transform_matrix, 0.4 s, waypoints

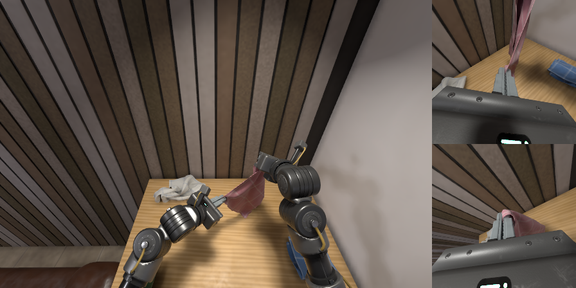R 616 -161 1175, 89 14 -44, -5 -92 -40, 2. L 547 -19 1037, 68 -59 -44, -72 -65 -24, 2. Base. Head 0 38. Camera 136 0 1610, 79 0 -62, 0 -100 0
right matrix: 0.456 -0.049 0.889 0.616 -0.377 -0.915 0.143 -0.161 0.806 -0.400 -0.435 1.175; gripper: 0.002
left matrix: 0.144 -0.719 0.680 0.547 -0.480 -0.651 -0.587 -0.019 0.865 -0.242 -0.439 1.037; gripper: 0.002
base: 0.000 0.000 0.000
head: 0.000 0.664

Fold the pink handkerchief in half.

right matrix: 0.489 -0.215 0.846 0.617 -0.591 -0.794 0.140 -0.168 0.642 -0.568 -0.515 1.172; gripper: 0.000
left matrix: 0.120 -0.706 0.698 0.555 -0.515 -0.645 -0.564 -0.019 0.849 -0.292 -0.441 1.045; gripper: 0.000
